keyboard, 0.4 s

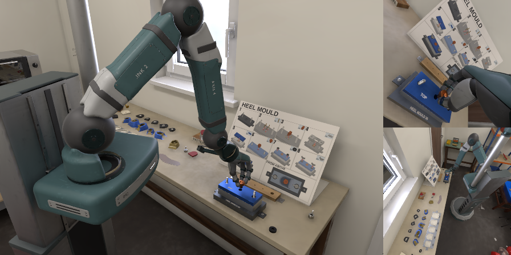R 164 583 782, 11 99 -13, 76 0 65, 14, tips 15 32 124, 24 60 126, 6 62 125. Base. Camera 682, -1 43 90, 100 2 0

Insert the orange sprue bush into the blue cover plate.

> a2 f10 w2 q1 x14
